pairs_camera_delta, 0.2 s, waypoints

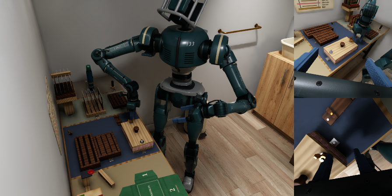R -88 110 1492, -1 84 55, 18 -53 83, 50. L 162 82 1179, -82 15 55, 44 -45 78, 110. Base. Camera 980, -1 -84 -55

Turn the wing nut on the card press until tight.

R: position x=+15 y=+16 z=-25 rotation rx=+0.0 ry=+2.5 rz=+0.8 grip=+1 | L: position x=+0 y=+0 z=+0 | base forward=+0 left=+0 turn_left=+0.0
